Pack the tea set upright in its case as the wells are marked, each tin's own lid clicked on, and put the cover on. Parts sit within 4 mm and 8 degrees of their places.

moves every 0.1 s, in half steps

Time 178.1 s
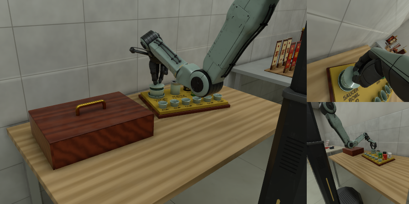C523 R510611577502600503543496590012t519537649i531568650m508568650r486552568e553580482

hold
R502500501
R503504502502500501500
R503512502
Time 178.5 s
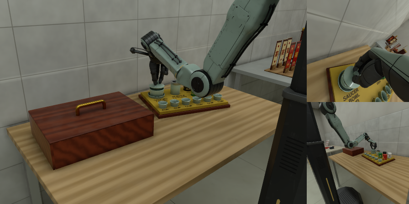C523 R511612577501600504543496590012t519537649i531568650m508568650r486552568e554580482

R502518501
R500516500
R500510500
hold
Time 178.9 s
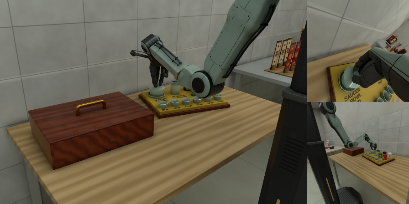C523 R511615577501600504543496590012t519537649i531568650m508568650r486552568e554580481

hold
Rt501509498i499495498m500498499
Rt500503500i500498500m500499500
Rt500499500i500501500m500501500
hold
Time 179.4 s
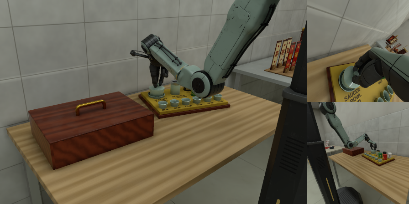C523 R511615577501600504543496590014t519536649i532568650m508568650r486552568e554580481

Rt500499500i500501500m500501500
Ri500501500m500502500
Rt500497500i500503500m500504500
R498498499t500494500i500509500m500510500r500499503
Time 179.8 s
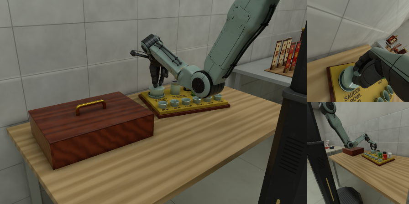C523 R511615577501600504543496590017t519534649i531570650m508571650r486552568e554580481

R497480498i500511500m500511500r500499506
R493462492t501497500m500508500r500499506
R478454470500496500500t501501500i499504500m500503500r500499506
R461456443498492499500t500502500r500499505
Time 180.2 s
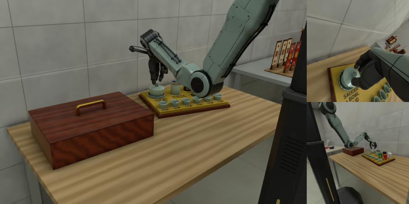C523 R509608574501600504541496591032t519529649i531581650m508581650r486550574e553580481

R452464426498484499500r500498505
R446472419500476500500
R443478417500472500500r500499502
R443482417497468500500
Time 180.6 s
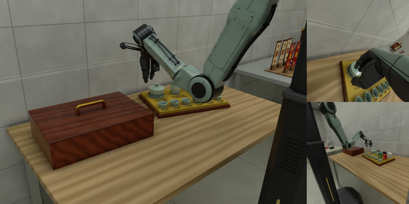C523 R497601557501600505526495596031t519531649i530581650m508581650r486548579e552582473

R442484416497466500500
R442486416498466499500
R442488416498466499500
R442488416497466500500
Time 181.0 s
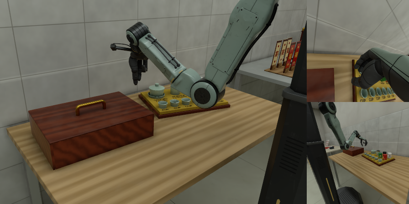C523 R484598539501600505501495600031t519531649i530581650m508581650r486548580e552584466

R442488416499466502500
R443488417499466502500
R443486417497466500500
R442488416497466500500
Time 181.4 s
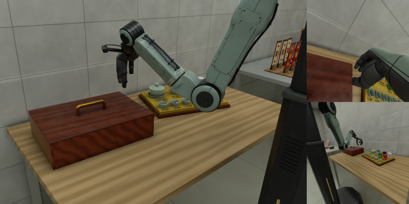C523 R472595520499600504475496597031t519531649i530581650m508581650r486548580e551584461

R441488417499466502500
R441490417499466502500
R443492417497468500500
R443494417497470500500
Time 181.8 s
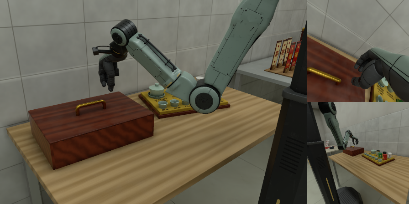C523 R459593501498600504452496588031t519531649i530581650m508581650r486548580e548583457

R442500418499478502500
R446510424499486502500
R461522446500492500500
R477526471
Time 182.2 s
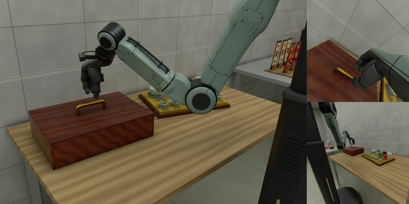C523 R448595486498600504441496581031t519531649i530581650m508581650r486548580e544582453

R490518490
hold
hold
hold
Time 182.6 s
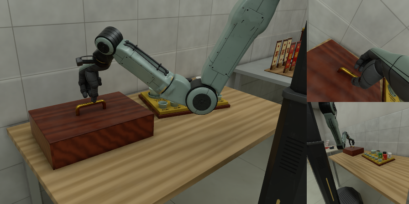C523 R446597484498600504441496581031t519531649i530581650m508581650r486548580e544582453

hold
R499514502t500504500i500497500m500497500
R499528502499500502500t501506499i500498500m500498500
R499534502t500503500i500499500
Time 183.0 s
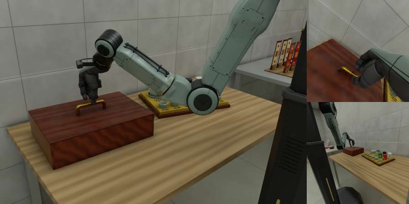C523 R446600484497600503441496581026t519534649i530579650m508579650r486548580e545583453

R499530502i500499500m500499500
R499522502t500499500
R500512500
R502504501
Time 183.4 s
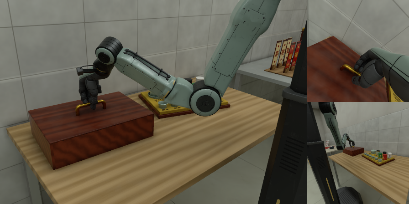C523 R446605485497600503441496581024t520535649i530578650m508578650r486548580e547583453

hold
R500500500
hold
Rt500502500i500498500m500498500
Rt500505500i500495500m500495500
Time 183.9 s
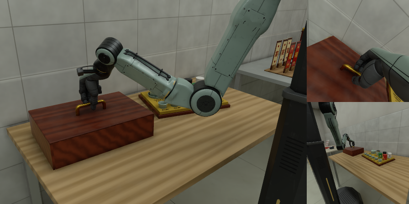C523 R446605485497600503441496581023t520535649i530577650m508577650r486548580e547583452

Ri500495500m500495500
Rt500505500i500495500m500495500
Rt500504500i500495500m500495500
Rt500504500i500495500m500495500
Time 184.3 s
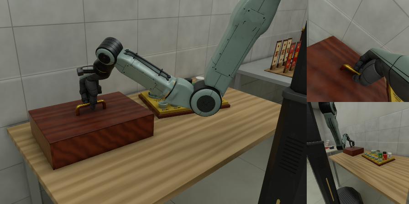C523 R446605485497600503441496581011t520541649i531571650m508571650r486548580e547583453

Rt500505500i500494500m500494500
Rt500503499i500498499m500498499
Rt501508497i499496498m500496497r500500498
Rt501514495i499494497m499494496r500500496
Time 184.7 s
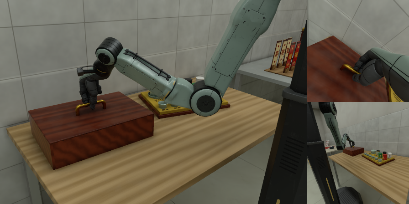C523 R446605485497600503441496581008t520542648i531569650m508569650r486548579e547583453

Rt501515495
R500490500i499493497m499493497r500500496
R502478501r500500497
R503460502500500500500r500500497
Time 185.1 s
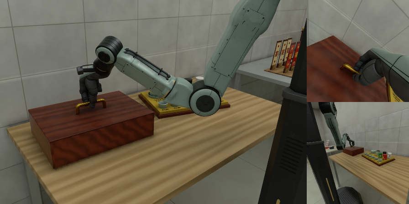C523 R446603485498600503441496581007t520543648i531569649m508569650r486548574e547583453

R506442505r500501497
R513422513
R522414520500502500500r500501497
R535418530
